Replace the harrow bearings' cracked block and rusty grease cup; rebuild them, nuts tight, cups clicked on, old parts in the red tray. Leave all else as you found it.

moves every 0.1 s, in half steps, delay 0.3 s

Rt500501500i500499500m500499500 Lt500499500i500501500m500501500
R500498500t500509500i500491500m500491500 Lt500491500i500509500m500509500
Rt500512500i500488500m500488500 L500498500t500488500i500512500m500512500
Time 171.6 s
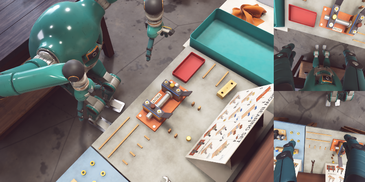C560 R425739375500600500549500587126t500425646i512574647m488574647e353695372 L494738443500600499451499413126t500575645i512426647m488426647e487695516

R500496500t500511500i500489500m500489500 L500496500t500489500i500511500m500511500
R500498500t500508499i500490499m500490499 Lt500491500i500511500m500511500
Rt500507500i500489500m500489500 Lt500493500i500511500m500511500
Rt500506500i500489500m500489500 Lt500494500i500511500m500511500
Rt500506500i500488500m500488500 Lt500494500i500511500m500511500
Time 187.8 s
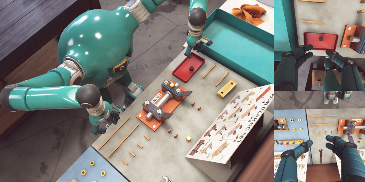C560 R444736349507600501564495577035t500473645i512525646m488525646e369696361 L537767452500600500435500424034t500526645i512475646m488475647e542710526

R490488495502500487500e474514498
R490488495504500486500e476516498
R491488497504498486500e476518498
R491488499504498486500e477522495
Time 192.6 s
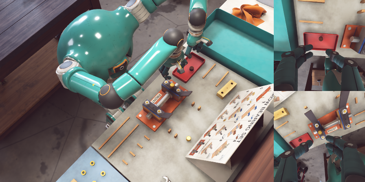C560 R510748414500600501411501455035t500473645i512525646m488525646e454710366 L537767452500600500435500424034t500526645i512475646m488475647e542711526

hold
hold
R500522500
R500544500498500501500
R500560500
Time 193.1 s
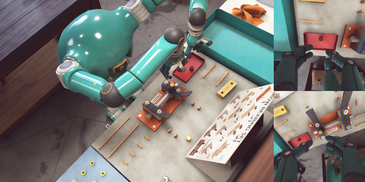C560 R510749415500600500412500453035t500473645i512525646m488525646e454710367 L537767452500600500435500424034t500526645i512475646m488475647e542711526

R500564500
R500558500
R500544500
R500522500
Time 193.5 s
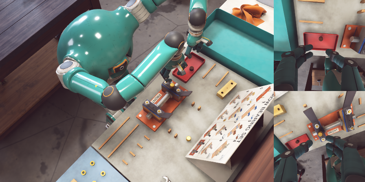C560 R510759415500600500412500453035t500473645i512525646m488525646e455716364 L537767452500600500435500424034t500526645i512475646m488475647e542711526

hold
R500500500
hold
R500504500
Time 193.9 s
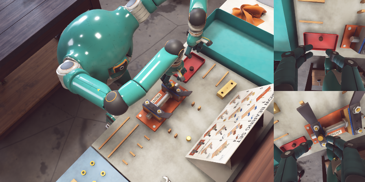C560 R510766415500600500412500453035t500473645i512525646m488525646e455719363 L537767452500600500435500424034t500526645i512475646m488475647e542711526

R497520503e499502498
R494536506
R494538506
R497534503
R499530503
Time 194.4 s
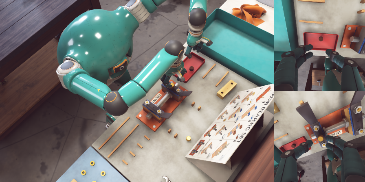C560 R510769415500600500412500452035t500473645i512525646m488525646e455720363 L537767452500600500435500424034t500526645i512475646m488475647e542711526

R500528500
R500516500
hold
hold
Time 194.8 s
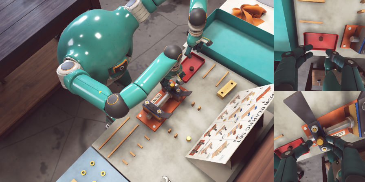C560 R509777416500600500412500452035t500473645i512525646m488525646e456724362 L537767452500600500435500424034t500526645i512475646m488475647e542711526

Rt500503500i500497500m500497500
Rt500504500i500496500m500496500
Rt500504500
Rt500504500i500496500m500496500
Rt500504500i500496500m500496500
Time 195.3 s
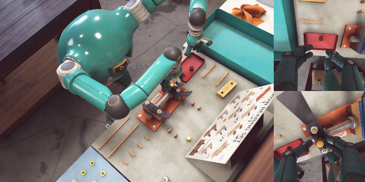C560 R509778416500600500412500452031t500475645i512523646m488523646e456724362 L537767452500600500435500424034t500526645i512475646m488475647e542711526

Rt500504500i500496500m500496500
Rt500504500i500496500m500496500
Rt500504500i500496500m500496500
Rt500504500i500496500m500496500
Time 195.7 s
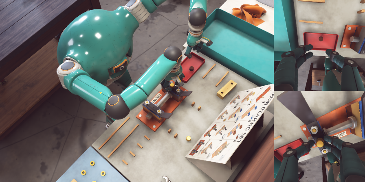C560 R509778416500600500412500452022t500480645i512519646m488519646e456724362 L537767452500600500435500424034t500526645i512475646m488475647e542711526

Rt500504500i500496500m500496500
Rt500499500i500496500m500501500
Rt500505498i500497499m500497499
Rt500515494i500490496m500489496
Rt500523489i500484493m500483493
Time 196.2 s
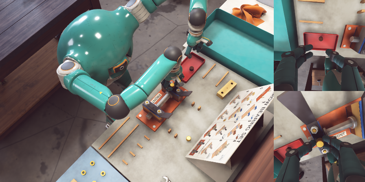C560 R509778416500600500412500452016t500483645i512515647m488516646e456724362 L537767452500600500435500424034t500526645i512475646m488475647e542711526

Rt500518492i500487495m500487495
R500496500i500486495m500487495
R500492500t500517492i500486494m500486494
R500490500t500519491i500485494m500485494
R500486500t500522489i500483492m500483493
R498492501
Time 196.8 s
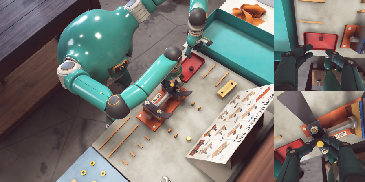C560 R509778416500600500412500452012t500485645i512514646m488514646e456724362 L537767452500600500435500424034t500526645i512475646m488475647e542711526

R500494500t500522489i500482492m500483493
R500496500m500482493
R500494500
R500490500t500523488i500481492m500482492
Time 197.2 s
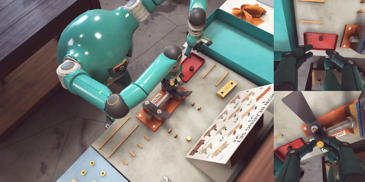C560 R509776416500600500412500452011t500485645i512513646m488514646e456723362 L537767452500600500435500424034t500526645i512475646m488475647e542711526

R500484500i500481491m500481491
R500480500
R500478500
R500484500
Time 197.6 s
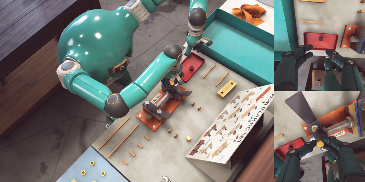C560 R509773416500600500412500452011t500486645i512513646m488513646e456722362 L537767452500600500435500424034t500526645i512475646m488475647e542711526

hold
hold
hold
R487502481500506500500
